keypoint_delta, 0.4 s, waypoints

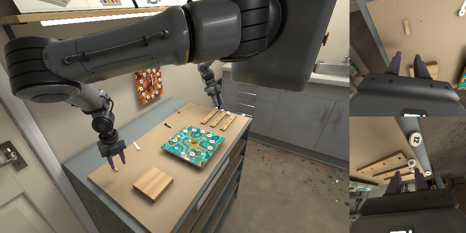R 264 560 1049, 29 81 -51, 82 6 57, 36. L -277 530 523, 0 100 0, 85 0 52, 36. Base. Camera 633, -4 52 85, 100 7 0

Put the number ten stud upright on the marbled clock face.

R505511518508492493505494496 L500500500 B500500500
